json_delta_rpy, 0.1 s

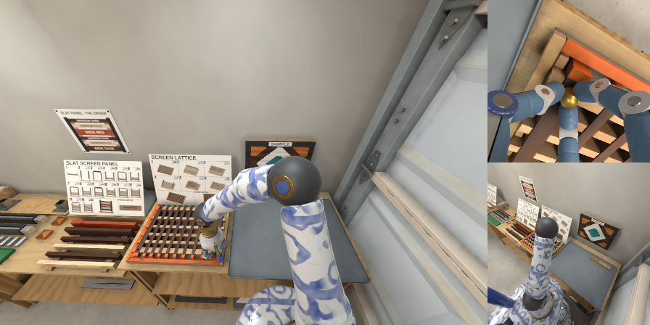R 344 287 58, 1 0 -100, 0 100 0, 10, tips 0 -13 146, 12 7 146, -12 6 146. Base. Camera 27 155 747, 80 3 -60, 4 -100 0

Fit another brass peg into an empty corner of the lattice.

{"arm": {"grip": 0.08, "thumb": {"thumb_x": 0.0, "thumb_y": -2.8, "thumb_z": 1.1}, "index": {"index_x": 2.7, "index_y": 2.1, "index_z": 1.1}, "middle": {"middle_x": -3.2, "middle_y": 2.0, "middle_z": 1.1}}}
